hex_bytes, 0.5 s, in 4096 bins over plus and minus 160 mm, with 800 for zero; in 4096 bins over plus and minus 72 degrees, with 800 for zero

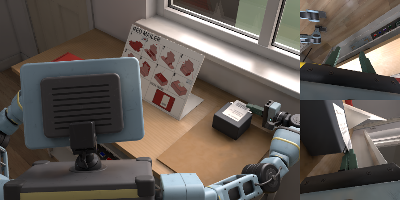R 414 920 1058, -72 13 68, -11 -99 8, 0. L -286 886 908, 10 100 0, -1 0 100, 54. Base. Camera 1009, 0 64 77, 100 0 0

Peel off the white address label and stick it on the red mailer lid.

8EE9967C27D17B95D0FFF800800800800800800825800800800
